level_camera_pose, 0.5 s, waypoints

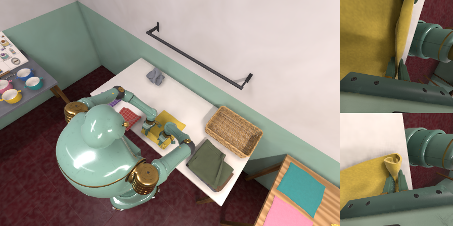R -3 1265 469, -34 90 -25, -59 -42 -69, 11. L -113 1264 552, -20 90 -39, -58 -43 -69, 9. Base. Camera 1288, 5 86 51, 100 -6 0
R499816367466590475441458431011 L472816388480590461442457431009 B500500500

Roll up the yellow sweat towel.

R500816368456582464447444437021 L473816389471581450448442437024
